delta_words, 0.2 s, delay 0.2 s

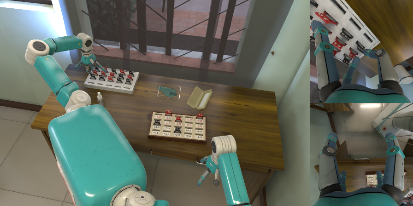R 239 1016 519, 0 100 0, -53 0 85, 126, tips 0 -73 123, 72 0 123, 0 72 123, -72 0 123. L -378 1099 1240, 0 100 -1, -19 -1 -98, 17, tips 0 15 123, 93 0 112, 0 -15 123, -94 0 111. Base. Camera 1197, 0 75 67, 100 0 0

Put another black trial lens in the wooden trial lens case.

R right 0 tipaway 0i500500500 L right 1 down 30 away 4 close 15t500492501i503500497m500508500r498500498 B500500500
